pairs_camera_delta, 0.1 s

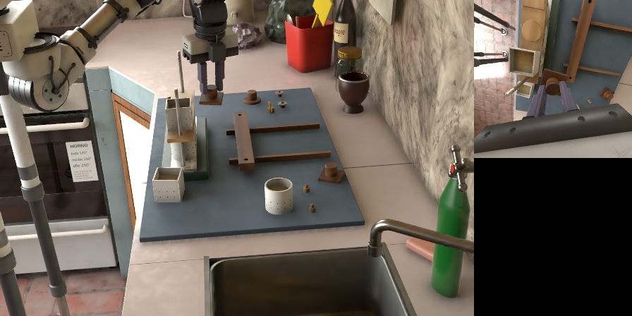R -57 -159 1439, 0 84 54, 90 -24 37, 27. Base. Camera 767, -6 -88 -48

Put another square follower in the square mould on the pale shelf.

position x=-10 y=-6 z=+1 rotation rx=+0.2 ry=-1.4 rz=-0.2 grip=-8 | base forward=+0 left=+0 turn_left=+0.0
